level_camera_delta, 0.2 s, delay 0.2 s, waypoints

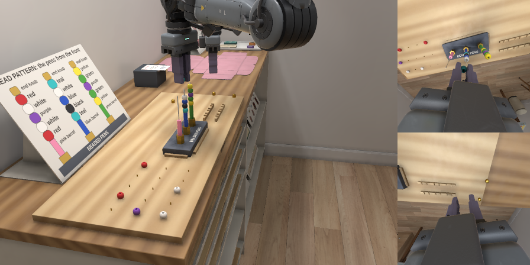R 38 353 1290, 0 100 0, 0 0 100, 26. L -56 289 976, 0 100 0, 64 0 77, 15. Base. Camera 502, -2 42 91, 100 4 0

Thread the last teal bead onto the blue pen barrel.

R500501499500500500500 L503500506500499500497 B500500500
